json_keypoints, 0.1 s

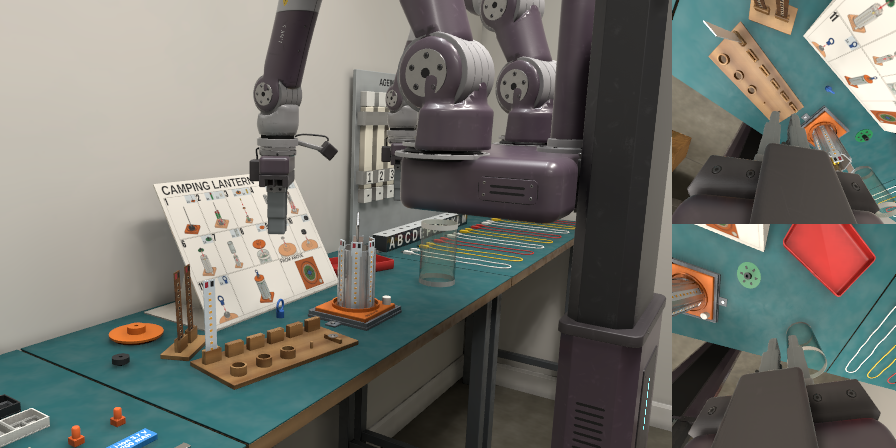R 389 -297 217, -1 1 -100, 50 -87 -1, 14. L 375 167 211, 1 -1 -100, 53 -85 1, 14. Base. Camera -304 978 407, 56 -81 -18, -82 -57 2
{"right": {"points": [390.3, -297.7, 337.1, 380.3, -281.9, 217.4, 397.3, -311.7, 216.9]}, "left": {"points": [374.5, 167.7, 330.5, 384.3, 152.3, 210.7, 366.0, 181.4, 210.4]}, "base": [0.0, 0.0, 0.000]}

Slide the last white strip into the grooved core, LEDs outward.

{"right": {"points": [390.3, -297.4, 337.2, 380.4, -281.6, 217.4, 397.4, -311.5, 217.0]}, "left": {"points": [378.2, 218.5, 334.2, 392.1, 208.6, 214.2, 365.4, 230.1, 214.2]}, "base": [-0.2, -0.2, 0.000]}
